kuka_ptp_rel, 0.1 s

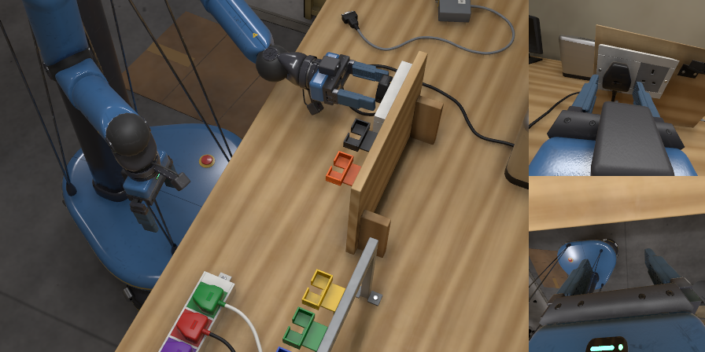R joints 32 -17 130 5 -109 144, 305 -336 886, 11 3 -99, 9 -100 -2, 94. L joints -33 1 87 -103 -34 102, 607 19 987, 99 0 10, 0 -100 0, 64. Torso joints 709. Base. Camera 903 -990 2241, -27 49 -83, 90 43 -4

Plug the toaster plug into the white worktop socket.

R: PTP_REL {A1 0.01, A2 0.07, A3 -0.09, A4 0.00, A5 -0.01, A6 0.00}
L: PTP_REL {A1 -0.12, A2 -0.35, A3 1.60, A4 4.97, A5 0.28, A6 -4.73}
L: GRIP(40.0)
